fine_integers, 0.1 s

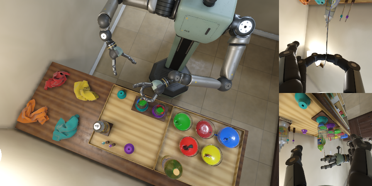R 469 -375 284, 46 65 -60, -81 58 1, 126, tips 0 -76 145, 23 74 147, 0 74 147, -23 74 147. L 641 -190 355, 78 -62 -5, 61 77 -19, 0, tips 0 8 127, 23 -77 145, 0 -4 129, -23 -78 145. Base. Camera 849 -122 1232, -25 -10 -96, -34 94 -1
46933,-37458,28398,-10339,20209,5254,12610,0,-7559,14487,2303,7412,14657,0,7380,14681,-2303,7432,14694,64150,-18951,35470,4007,16148,-6589,0,0,839,12732,2303,-7705,14547,0,-414,12880,-2303,-7751,14474,0,0,0

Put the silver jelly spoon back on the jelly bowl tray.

46938,-37477,28369,-10331,20215,5264,12610,0,-7508,14544,2303,7357,14678,0,7373,14687,-2303,7385,14716,66701,-15103,35797,508,16789,-9861,0,0,-1069,11415,2303,-7708,14547,0,2671,9684,-2303,-7747,14474,-2,8,-2
